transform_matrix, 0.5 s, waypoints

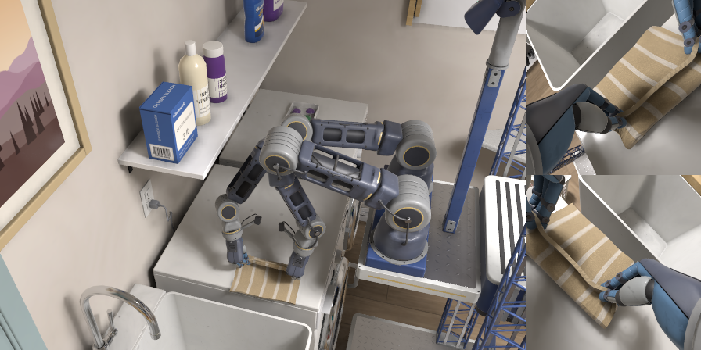R 665 131 41, -20 -39 -90, -11 92 -37, 0, tips 13 33 106, 20 43 106, 2 40 106, -10 39 102. L 510 131 39, 17 -41 -90, -4 -91 41, 0, tips 11 -33 105, 16 -43 106, 2 -39 105, -11 -39 102. Camera 259 1223 1377, 23 -73 -64, -96 -29 -1
right matrix: -0.973 -0.113 -0.202 0.665 -0.026 0.921 -0.390 0.131 0.230 -0.374 -0.898 0.041; gripper: 0.000; thumb: 0.013 0.033 0.106; index: 0.020 0.043 0.106; middle: 0.002 0.040 0.106; ring: -0.010 0.039 0.102
left matrix: 0.984 -0.039 0.175 0.510 0.036 -0.913 -0.406 0.131 0.175 0.406 -0.897 0.039; gripper: 0.000; thumb: 0.011 -0.033 0.105; index: 0.016 -0.043 0.106; middle: 0.002 -0.039 0.105; ring: -0.011 -0.039 0.102

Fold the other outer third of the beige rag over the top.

right matrix: -0.972 -0.111 -0.205 0.666 0.033 0.804 -0.594 0.135 0.231 -0.584 -0.778 0.021; thumb: 0.015 0.058 0.095; index: 0.016 0.028 0.100; middle: 0.004 0.031 0.102
left matrix: 0.984 -0.044 0.171 0.510 0.071 -0.788 -0.611 0.135 0.161 0.614 -0.773 0.019; thumb: 0.015 -0.055 0.096; index: 0.016 -0.029 0.100; middle: 0.004 -0.032 0.102
